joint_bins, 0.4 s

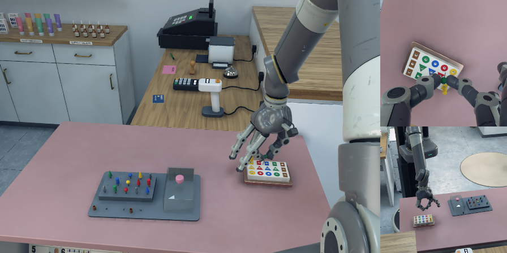R joints 21 41 5 102 -17 44 -118, 589 -157 115, 0 0 -100, -8 100 0, 7, tips 0 -16 176, 30 99 175, 0 14 178, -30 95 176. Torso joints 828. Base. Camera -74 253 697, 81 -21 -55, -24 -97 1

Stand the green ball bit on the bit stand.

141 139 126 123 130 121 123 0 128 128 128 128 128 128 128 128 128 128 128 128 128 128 128 128
